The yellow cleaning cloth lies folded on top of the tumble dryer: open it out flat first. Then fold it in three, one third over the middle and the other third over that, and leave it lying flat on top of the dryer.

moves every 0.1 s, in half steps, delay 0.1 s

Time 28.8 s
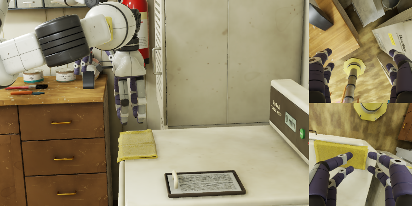C515 R474630695501600501476500597054t529460734i529540735m471540735r471461735e438548582 L431620857500600500588500452202t529617735i529383734m471383734r471617734e323506895

R496508475497462501500
R491508470497462501500
R491508465498462499500
R491508463500462500500
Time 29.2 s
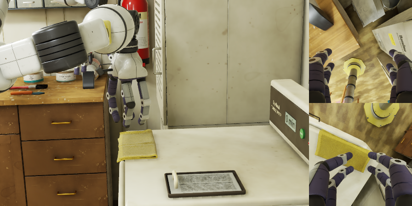C515 R472631690500600500449500586054t529460734i529540735m471540735r471461735e437551577 L431620857500600500588500452202t529617735i529383734m471383734r471617734e323506894

R491510465499462502500
R489510464499462502500
R489510464499462502500
R490508463498464499500
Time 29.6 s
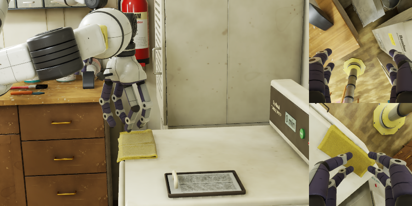C515 R470633683500600501427499568054t529460734i529540735m471540735r471461735e435554570 L431620857500600500588500452202t529617735i529383734m471383734r471617734e323506894

R491508463498464499500
R491508463498462499500e486504468
R491508463499460502500
R490508463499462502500
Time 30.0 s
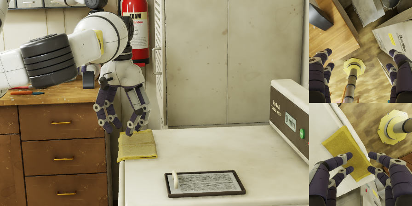C515 R468635675501600501411500545054t529460734i529540735m471540735r471461735e432557562 L431620857500600500588500452202t529617735i529383734m471383734r471617734e323506894

R489510464499464502500
R490510463499462502500
R490510463497462501500
R491508463498462499500
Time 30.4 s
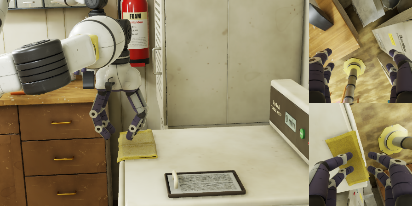C515 R466637667500600501402500518054t529460734i529540735m471540735r471461735e429560555 L431620857500600500588500452202t529617735i529383734m471383734r471617734e323506894

R492508468500464500500
R494504479500478500500
hold
R500500500
